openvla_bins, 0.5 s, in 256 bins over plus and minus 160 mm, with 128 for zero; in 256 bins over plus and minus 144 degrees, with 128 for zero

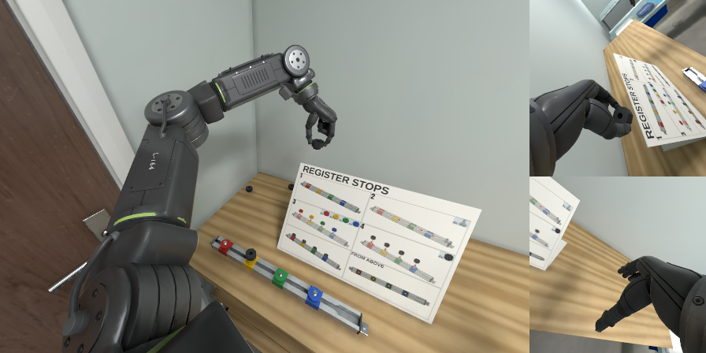R 480 211 110, 0 82 57, 71 -40 58, 81, tips 13 -10 103, 18 89 104, 3 90 105, -11 90 102, -24 88 86. L 151 -97 493, 0 82 58, -94 -20 28, 16, tips 13 -18 104, 12 -57 105, 5 -37 53, -8 -34 48, -18 -34 44. Base. Camera 549, 0 -82 -57

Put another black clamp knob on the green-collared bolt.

128 128 128 128 128 128 255 128 128 128 128 128 128 128 128 128 128 128 128 128 128 128 127 210 101 128 145 140 3 128 128 128 128 128 128 128 128 128 128 128 128 128 128 128 128 128 128
